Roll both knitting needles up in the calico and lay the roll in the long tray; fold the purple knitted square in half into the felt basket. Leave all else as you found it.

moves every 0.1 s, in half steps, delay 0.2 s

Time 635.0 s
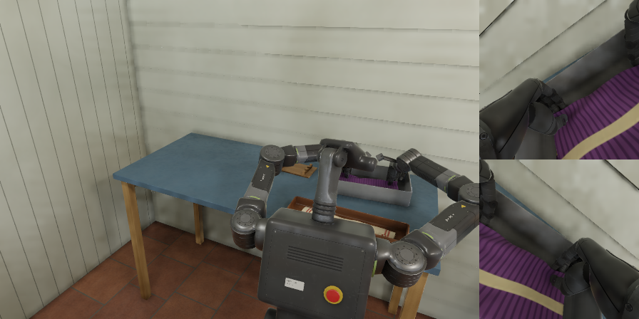C525 R667677570498597522532480593016t515529624i521559627m504561625r487562622l471566610e679636459 L625677587516597516462521410016t515469624i522438626m504438625r487439622l471433610e530636535

hold
hold
Rl500501500
hold
R497484497 L496484499e503494497
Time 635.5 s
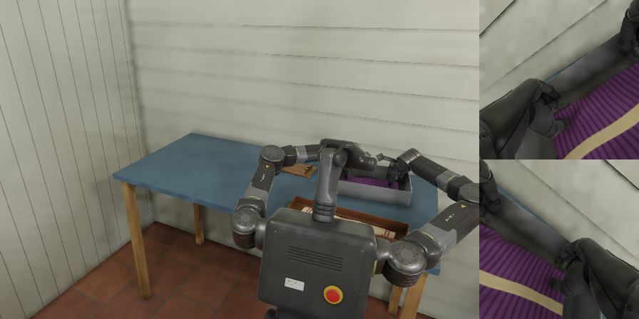C525 R667677571498597522532479593028t515525625i521568625m504568625r488569622l472570609e679636459 L624677587516597516462521410028t515475624i521432625m504431625r487432621l472429609e530636535

R497460495 L495460496e502482492
R499434491 L493434496e502472488
R499418489 L492420493
R498420479501502498500 L482422484
R497424461499502496500 L471424470501498502500
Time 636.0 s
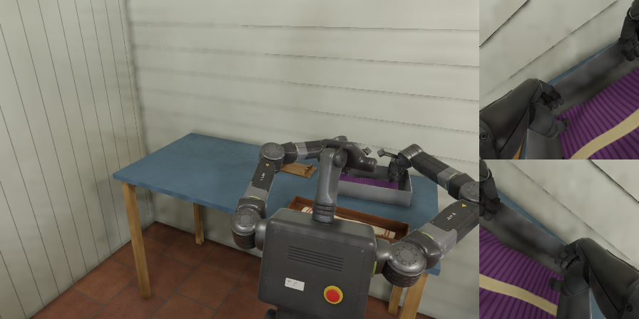C525 R667670570498597522532479593028t515525625i521568625m504568625r488569622l472571609e678634459 L624670587516597516462521410028t515475624i521432625m504431625r487432621l472429609e530632533

R496432438497504495500t500495500i500505500m500506500r500505500l500505500 L456430453503498505500t500506500i500494500m500494500r500493500l500494500
R496440417497504495500t500492500i500508500m500509500r500508500l500509500e517482445 L443440439503496505500t500508500i500492500m500492500r500491500l500492500e449452489
R495448406498504493500i500507500e521490437 L436450430503496505500l500493500e443452487
R494452402498504493500 L434454428502496507500e445456483
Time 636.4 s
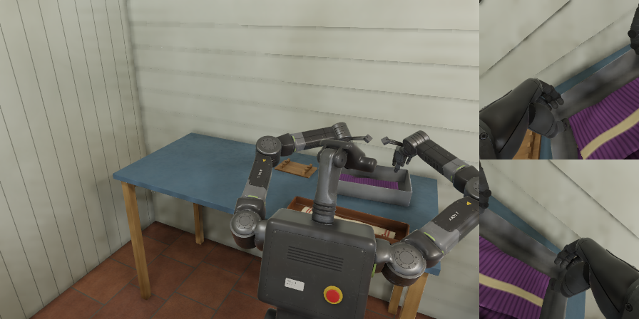C525 R667655562501598522533479592031t515524625i521570625m504570625r488571622l472572609e678628453 L619655581514598517462521410031t515476624i521430625m504430625r487430621l472427609e525624531

R493460412496504493500 L441460434500496506500e455466484
R496466425495504494500 L448464444500496506500
R497474449 L462474461
R497486474498502499500 L481488480
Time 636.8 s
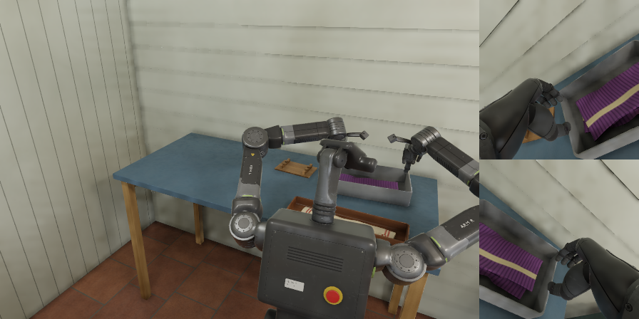C525 R667645543506598521535478591045t515517625i521576625m504577625r488577622l472580609e683626439 L606645567510598519464522409044t515483624i521424625m504423625r487423621l472421609e513614528

L495496494499500502500
hold
hold
R492518520493496504500t500507500i500495500m500494500r500494500l500494500 L517518505490498499500t500494500i500505500m500505500r500505500l500506500
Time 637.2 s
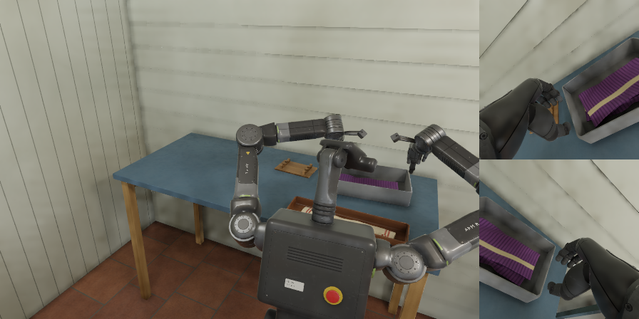C525 R667642537508598520536479591045t515517625i521576625m504577625r488577622l472580609e683625435 L602642562508598519465521409044t515483624i521424625m504423625r487423621l472421609e510612526

R486540544484490510500t500513500i500489500m500489500r500488500l500489500 L538540514481496500500t500488500i500511500m500511500r500511500l500512500
R484560566478486516500i500488500m500488500r500488500l500488500 L555560525472496502500t500488500i500511500m500512500r500512500l500512500
R485564569476486518500t501505499i500498500m500499500r500495500l500494500 L559564526470494501500t500497500i500501500m500501500r500506500l500504500
R484566560479488514500t500501500i500499500m500498500r500498500 L554568521475496499500t501492498i500503499m501501499r500504500l500503500e569540508
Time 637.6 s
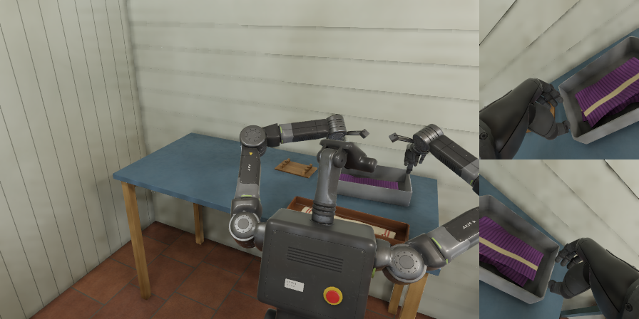C525 R666646541504599514533485593033t515524625i521571625m504571626r488571622l472573609e682625440 L605646563507599513466515407033t515477624i521429625m504429625r487428622l472427609e515614527

R486568546484490510500t500501499i500498499r500499500l500499500 L541568515482496499500t500498500i500503500m500503500e550540507
R490568526492494506500t501508498i500493499m500495499 L521566506490498499500t500497500i500503500m500503500
R495566511497498503500t501500500i500499500m500499500 L508566502494498500500t500492498i500505499m500504499
R498562501t500504499i500499500m500499499e513536506 L500564500t500501500i501500500m500501500
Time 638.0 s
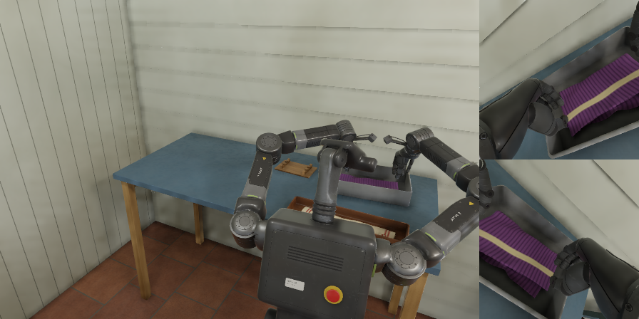C525 R663661553492600499525503597022t515529624i521566625m504566626r488565622l472567609e678628454 L617661567506600495469497405018t516468623i521435625m504434625r487436622l472434609e528623530

R498554499t499497501i500501500m500499500e511532504 L498556499t500496499i500503500m500502500
R498532499t500502500i500498500 L499534498t499505502i500499501m500500501
R498510499t501508498i500495499m500497499 Lt500498500i500501500m500501500
Rt500498501i500501501m500500501 Lt500504501i500498500m500499500
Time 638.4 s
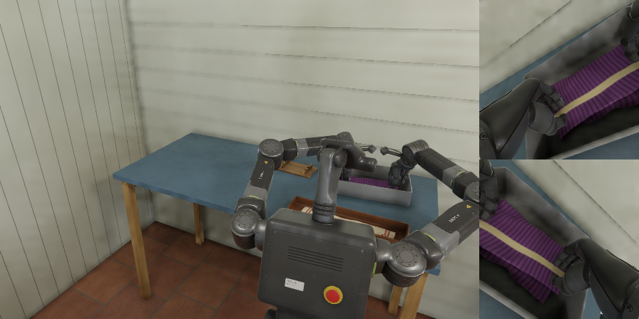C525 R662674555491600497524505597016t515533623i521563625m504563625r488564622l472566609e680634456 L618674568506599492469494405013t515466623i521438625m504437625r487436622l472434609e529629532

R497496497m500501501 L496496499i500499500
hold
hold
hold
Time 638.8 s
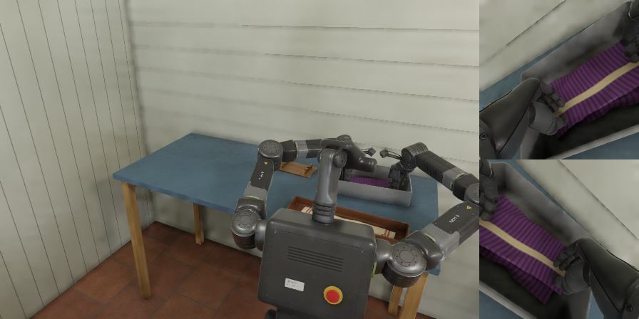C525 R662676555491600497525505597015t515533624i521563626m504563626r488564622l472566609e680634455 L618675568506599492470495405016t515468624i521437625m504437625r487436622l472434609e529630533

L498498499
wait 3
R498502499 L496502499
R497508497499498502500 L497510497501502498500
R497512497 L497512497
